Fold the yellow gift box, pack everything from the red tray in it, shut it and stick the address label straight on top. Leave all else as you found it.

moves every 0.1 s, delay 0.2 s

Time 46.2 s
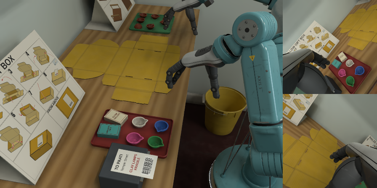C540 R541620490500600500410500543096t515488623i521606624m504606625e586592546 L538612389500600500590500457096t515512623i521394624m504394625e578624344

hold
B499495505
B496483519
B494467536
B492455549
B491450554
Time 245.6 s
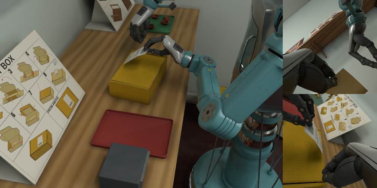C540 R503642510499600500418500443000t514541624i521551626m504550625e579592570 L511636478413538532535593486000t515457623i521448625m503448624e559637385

L500511500499500500500
L500511500
R499500498500499499500 L501510499
R494503486500498499500t501502499 L503508499500500499500
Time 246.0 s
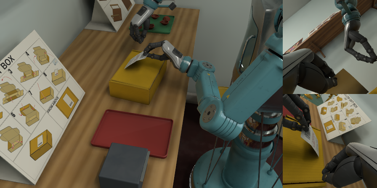C540 R503642510499600500418500443000t514541624i521551626m504550625e578592570 L511641477413537532535593485000t515457623i520448625m503448624e560637385

R488507473500497500500 L504507499499500498500
R485509466500497500500 L504508498499500497500
R484509465500497500500i500498499 L504509498499500497500
R484508465500496501500 L504509498499500497500
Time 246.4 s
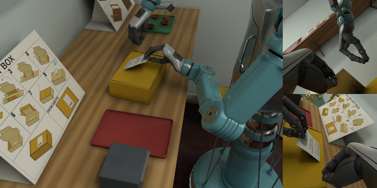C540 R500644502500600500420500440000t515541624i521551625m504550625e572594563 L512644477414539531536592484000t515457623i520448625m503448624e562638385

R485508466500496501500 L504510499499500496500
R488510473500497500500 L503510499499500496500
R492511480500498500500 L503510499498500496500e500500500
R496512490
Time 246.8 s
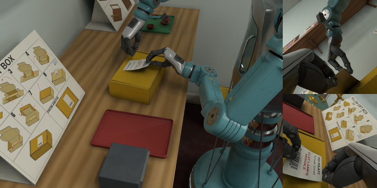C540 R494647488500600500423500436000t515541624i521551625m504550625e564596552 L514649476416544531541590483000t515457623i520448625m503448624e563639385

R498513496
R499514500 L500500500
R501513500
R505508498
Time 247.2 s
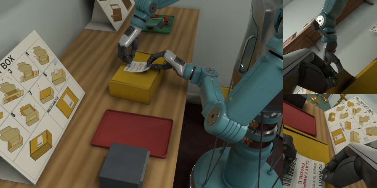C540 R492653484500600500424500435000t515541624i521551625m504550625e563599548 L514651476417547530543588482000t515457623i520448625m503448624e563639384

R510505497t501508498i499494498m500498499
R514505496t503520493i498487495m500494497e504500506
R515505496t505529486i498480490m501491495
R515505496t505529485i499479489
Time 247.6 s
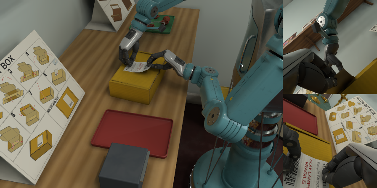C540 R494654483499600500424499435000t514542623i521550625m504549625e564600550 L514651476417547530543588482000t515457623i520448625m503448624e563639384

R515506496m501491495
R515505496
R515505496
R510505497
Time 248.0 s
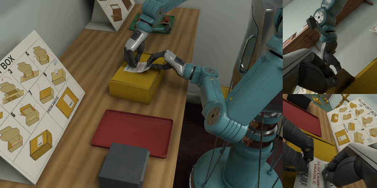C540 R499654481499600500424499435000t514545623i521549625m505549625e566600552 L514651476417547530543588482000t515457623i520448625m503448624e563639384

R506505499
hold
Rt504520490i499485493m500494496
Rt503512494i500491496m500496498
